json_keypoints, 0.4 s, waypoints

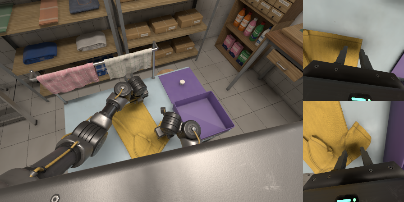R 320 -126 58, 12 2 -99, 24 -97 1, 40. L 550 -22 52, 18 2 -98, 22 -98 2, 37. Base. Head -12 60. Camera 115 -13 788, 49 -10 -87, -21 -98 0
{"right": {"points": [305.8, -128.4, 176.6, 313.3, -96.7, 57.3, 327.4, -155.0, 57.8]}, "left": {"points": [527.9, -25.2, 169.5, 556.2, -50.2, 52.2, 543.8, 5.3, 51.1]}, "base": [0.0, 0.0, 0.000], "head": [-0.209, 1.047]}

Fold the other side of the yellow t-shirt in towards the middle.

{"right": {"points": [334.4, -148.7, 137.8, 331.6, -119.5, 17.6, 350.1, -176.5, 18.3]}, "left": {"points": [535.8, -26.2, 136.5, 565.0, -50.8, 19.2, 547.6, 3.3, 17.3]}, "head": [-0.212, 1.046]}
